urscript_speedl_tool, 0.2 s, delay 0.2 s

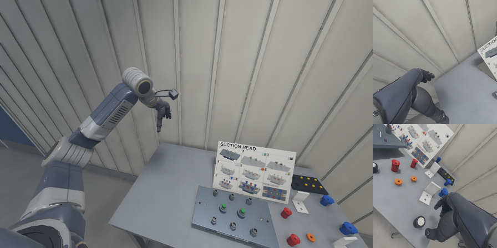R 702 657 32, -1 100 0, 5 0 100, 36, tips 15 12 125, 15 81 126, 6 44 74, -10 41 66, -22 39 59. L -102 300 484, 0 100 0, -25 0 -97, 96, tips 15 12 123, 21 -106 124, 4 -106 125, -13 -107 122, -28 -104 102. Base. Camera 767, 0 54 84, 100 0 0

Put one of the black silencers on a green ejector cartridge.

speedl(in_tool([-0.002, -0.004, 0.070, 0.03, -0.01, 0.04]), a=5) # right
rq_move(161) # right
set_thumb([0.000, 0.000, 0.000]) # right
set_index([0.000, 0.000, 0.000]) # right
set_middle([0.000, 0.000, 0.000]) # right
set_ring([0.000, 0.000, 0.000]) # right
set_little([0.000, 0.000, 0.000]) # right
speedl(in_tool([0.000, 0.000, 0.000, 0.00, 0.00, 0.00]), a=5) # left
rq_move(0) # left
set_thumb([0.000, 0.000, 0.000]) # left
set_index([0.000, 0.000, 0.000]) # left
set_middle([0.000, 0.000, 0.000]) # left
set_ring([0.000, 0.000, 0.000]) # left
set_little([0.000, 0.000, 0.000]) # left
set_base([0.000, 0.000, 0.00])
